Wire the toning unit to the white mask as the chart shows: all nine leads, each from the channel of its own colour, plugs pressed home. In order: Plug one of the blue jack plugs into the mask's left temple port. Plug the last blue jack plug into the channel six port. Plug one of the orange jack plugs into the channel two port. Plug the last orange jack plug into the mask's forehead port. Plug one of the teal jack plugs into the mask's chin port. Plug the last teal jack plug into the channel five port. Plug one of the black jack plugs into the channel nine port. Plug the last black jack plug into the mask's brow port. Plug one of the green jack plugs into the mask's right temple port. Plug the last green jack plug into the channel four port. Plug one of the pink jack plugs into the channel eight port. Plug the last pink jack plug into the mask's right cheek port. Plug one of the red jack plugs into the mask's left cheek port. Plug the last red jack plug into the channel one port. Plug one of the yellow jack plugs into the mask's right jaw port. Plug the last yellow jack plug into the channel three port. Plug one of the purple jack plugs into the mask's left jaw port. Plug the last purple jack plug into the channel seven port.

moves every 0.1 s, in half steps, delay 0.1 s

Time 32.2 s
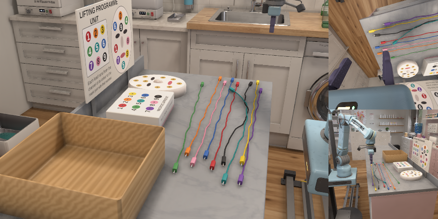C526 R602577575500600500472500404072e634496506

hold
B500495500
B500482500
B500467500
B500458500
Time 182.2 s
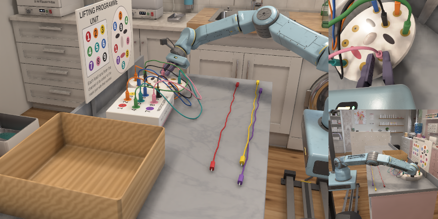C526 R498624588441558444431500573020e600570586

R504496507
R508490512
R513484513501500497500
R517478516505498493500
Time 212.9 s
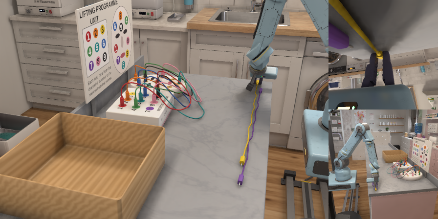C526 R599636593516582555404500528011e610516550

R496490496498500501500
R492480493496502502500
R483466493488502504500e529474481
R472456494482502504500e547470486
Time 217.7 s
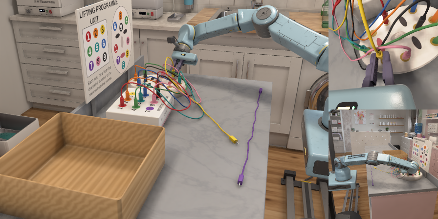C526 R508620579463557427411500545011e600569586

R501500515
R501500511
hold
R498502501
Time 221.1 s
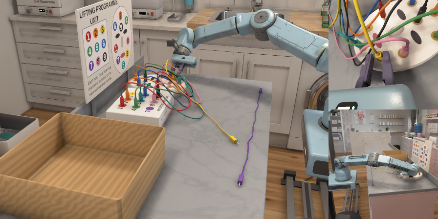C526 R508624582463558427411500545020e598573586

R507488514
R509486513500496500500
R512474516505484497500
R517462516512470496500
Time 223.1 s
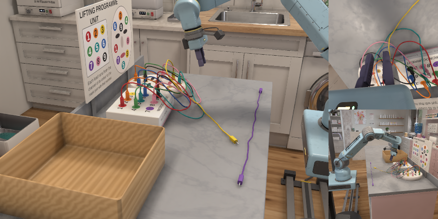C526 R536596531524597495479500402020e601522551

R530496421501438524500e536466482
R531498422496440524500e535472489
R531502422494438523500e530480497
R531506422491438522500e524488504
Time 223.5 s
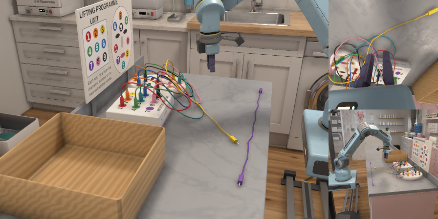C526 R542596513506600501526499403020e608516549

R530510421489438523500e517498512
R529514423486438521500e506510521
R526522427485438519500e493522530
R524530432481440516500e479534535
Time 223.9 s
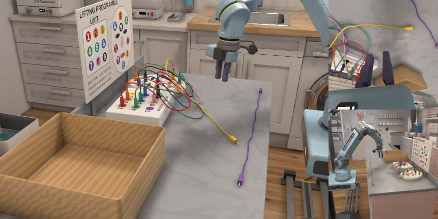C526 R549598496491599492568500426020e609517552

R524544435478438515500e465550542
R521556443477438512500e453568545
R515564454478438509500e444586550
R510572466476438505500
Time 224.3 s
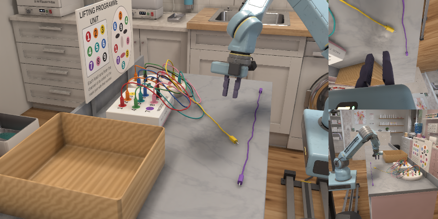C526 R554608483490595471594500465020e600531562

R505572479475438503500
R505566487474438502500
R502556495476440496500
R499544498478444495500
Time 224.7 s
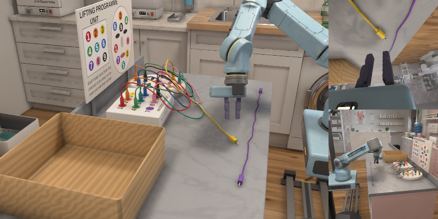C526 R556623478506588453599500512020e589556572

R500528500482456495500
R500518500489472496500e481558507
R498510501495486498500e489530501
hold
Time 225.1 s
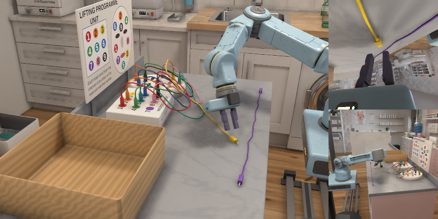C526 R555628478522582447592500539020e584569574

hold
hold
R503508496500502500500
R504516494500504500500
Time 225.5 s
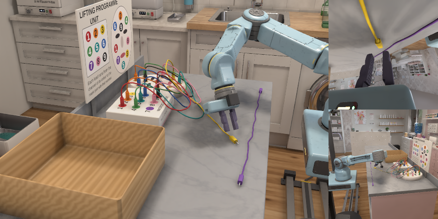C526 R555629478523582447592500540020e584569574

R504520494500504500500
R503520496500504500500
R501520497
R499518498
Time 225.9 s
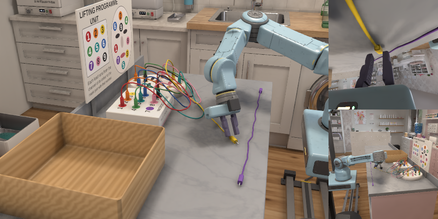C526 R556634477521582446593500537020e583571574

R500514500
R500508500
R499504498
R497502499500500500480
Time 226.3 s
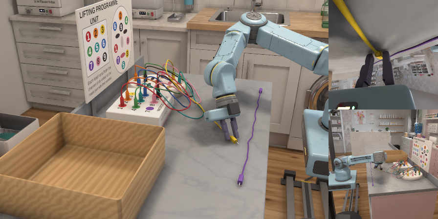C526 R556636477521582446593500537020e583572573

hold
hold
hold
hold
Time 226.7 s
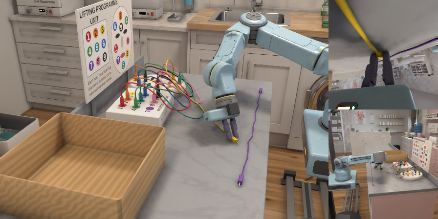C526 R556636477521582446593500537011e583572573

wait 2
R498496501
R499492503500502500500
R498484505503506501500
R497476508504512503500
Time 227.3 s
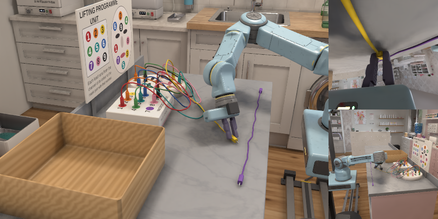C526 R555635477521582446593500536011e584570574

R494470510508526503500e523458506
R492466511510540502500
R493464508512546501500
R491462509514550502500
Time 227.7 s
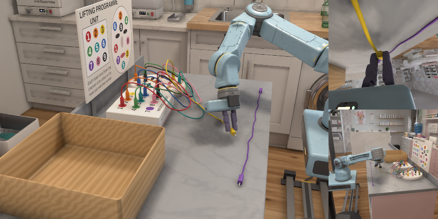C526 R554628479507585448599500514011e589558573

R489464510513550500500
R487464511513548500500e530418470
R488464512514548497500e527424464
R486464512513548496500
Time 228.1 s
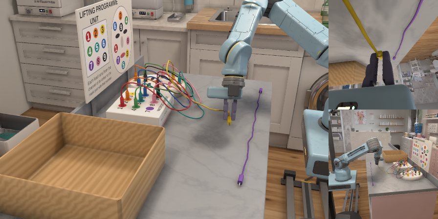C526 R552620481490590458597500477011e596540567

R484466512513548496500
R482468513513548494500
R482468513512548492500
R480470514512546492500
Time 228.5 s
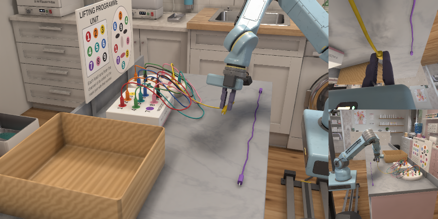C526 R548613484481594472583500444011e601526556

R478470515511546490500
R478470515512546488500e503472461
R478474518510544488500
R476476519507544488500
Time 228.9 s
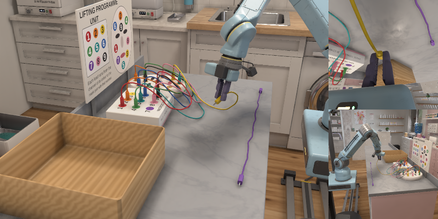C526 R543606488482598487559500419011e602519548

R474476520506544486500
R472478520506546486500
R472480520506544486500
R473482522505544484500e479504484
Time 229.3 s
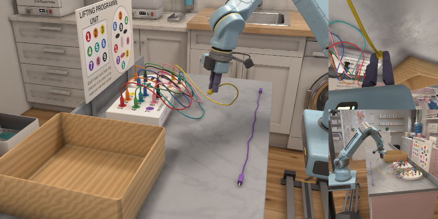C526 R538601492490599497528500404011e600517541

R473484522503542483500
R471484523501542484500
R469484522499542485500
R469486524499542485500
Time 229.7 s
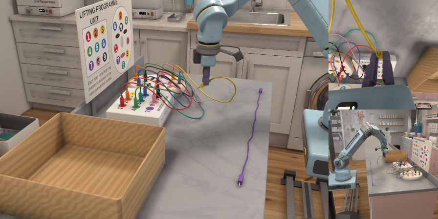C526 R531598497502600500496500400011e595519539

R470488526498542483500
R468488525496542484500
R468490525495542485500e472528507
R470490526493542486500
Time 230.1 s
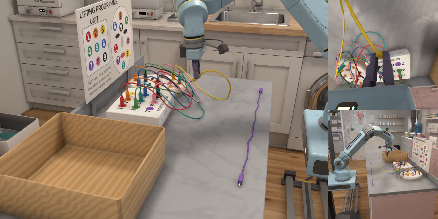C526 R524595502513599496464501407011e589524538

R470490526491540487500
R468490525490540485500
R467494528490540485500
R469494527489540487500
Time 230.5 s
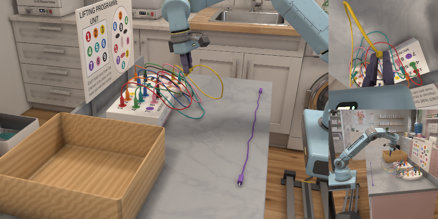C526 R518593508521596484438501422011e584529540

R469492527488540488500
R469492528486538489500
R469494528484538490500
R469494528484538490500
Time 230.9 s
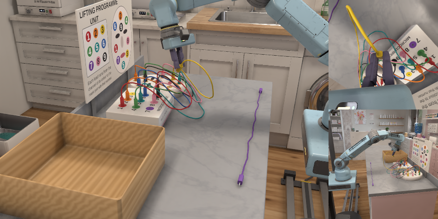C526 R511591514523592468417501444011e580536543

R469494528485538492500e488534526
R469496527483538493500
R469496528482538495500
R469496528482536495500
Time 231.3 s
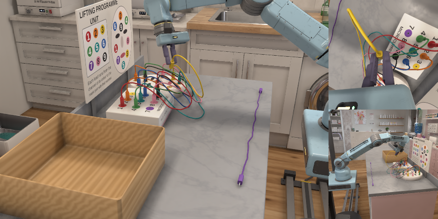C526 R504590520517586451405501470011e577543548

R471494528480536496500
R469496528481536498500
R469496528482536500500
R469496528480536501500
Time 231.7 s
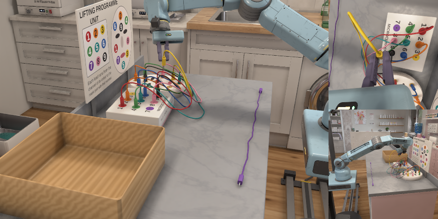C526 R497589526503578438400501496011e578547553

R471498528481536503500
R472496529481536503500
R471496528482534504500
R469498528481532507500
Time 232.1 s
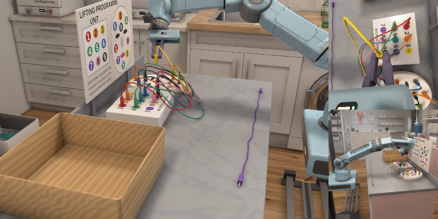C526 R491588533484568429403502524011e581550559

R471498528483530506500e518516531
R472496529485526505500
R469498528491518504500
R470500526
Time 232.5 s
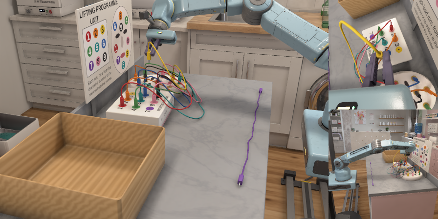C526 R485587539466559426410502543011e582554564

R469502524498502501500
R469504522
R472510516
R479514508
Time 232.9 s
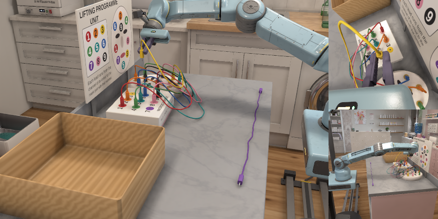C526 R478588544464557426411502545011e574562559

R489512505
R496504502
hold
hold
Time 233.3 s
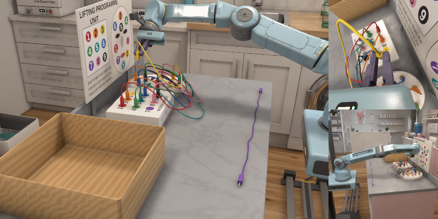C526 R476590545464558426411502545011e572565557

R499506498
R496512497
R497512499
R499508498
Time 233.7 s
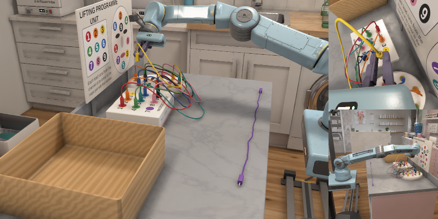C526 R475592544464558426411502545011e572565558

hold
hold
hold
R493500481501500502500
R483500461
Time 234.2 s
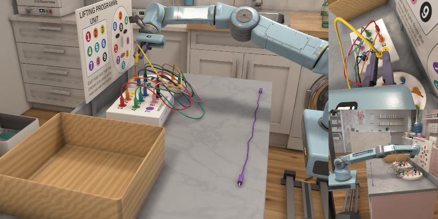C526 R475592544464558426411502545011e572565557

R479504453499500503500
R481512456
R488526470
R492542484
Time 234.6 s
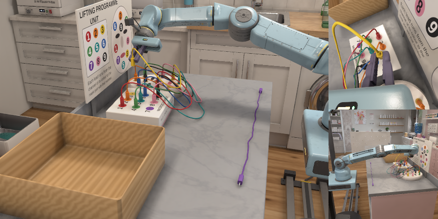C526 R471594534463557426411500545011e570565555

R496558496
R499566498
R500566500
R501556502e501530515
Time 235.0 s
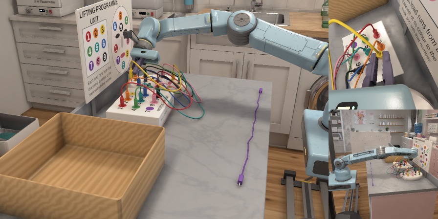C526 R471607533463557426411501545011e570571557

R500540500
R501526502
R500516500
R500512500
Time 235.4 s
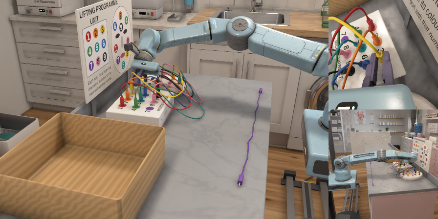C526 R471615533463557426411501545011e570575559

R499510498
R500512500
hold
hold
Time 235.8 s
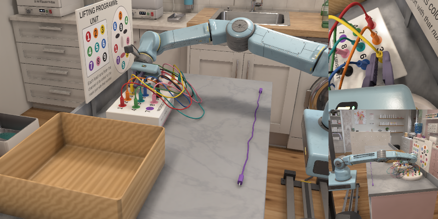C526 R471617533463556426411500545011e570575559

hold
hold
R500508500
R500514500
R500520500
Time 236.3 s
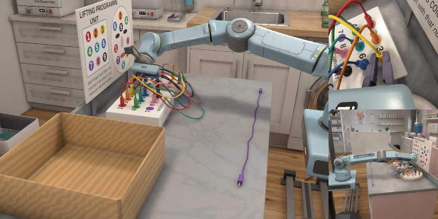C526 R471617533463556426411500545011e570576559

R499524498
R499528498502500499500
R499528498
R500528500
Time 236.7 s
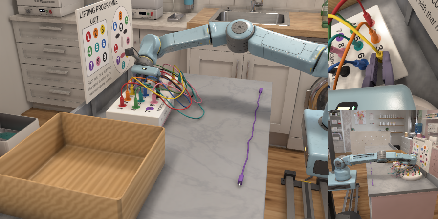C526 R471619533462555426411500545011e570577559

hold
hold
hold
R500510500
R502498499
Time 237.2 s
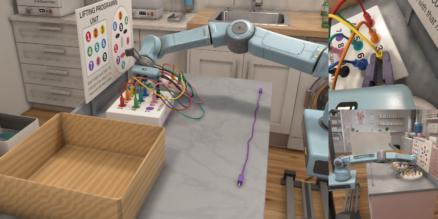C526 R471619533462555425411500545011e570577560

R502496499
hold
hold
R501496502500500500510
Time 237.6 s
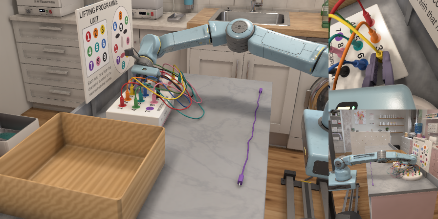C526 R471619533463556426411500545011e570576559

R501498502500500500509
R498500501
R496502502
R501496506
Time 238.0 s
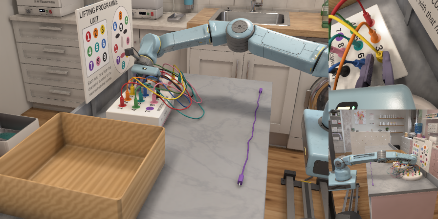C526 R470619533463556426411500545020e569576559

R506490513
R509484518502500499500
R511480522505500497500
R518460531514498493500
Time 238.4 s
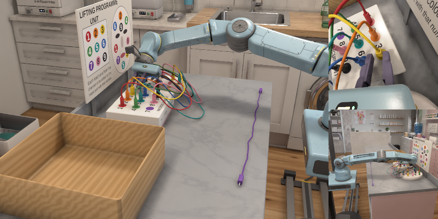C526 R472616536463557427411500545020e571574560

R528440539525496488500
R551424540532496484500
R573422535536498482500e551392504
R594444532534498483500e569388513
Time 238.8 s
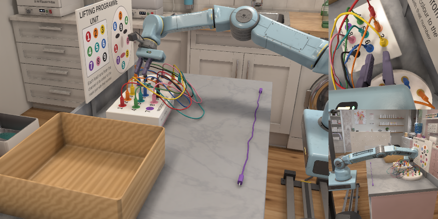C526 R480603544471573439410500543020e577556559

R603468527532496484500
R611484525534496483500
R624488526538496481500
R626492525536496482500
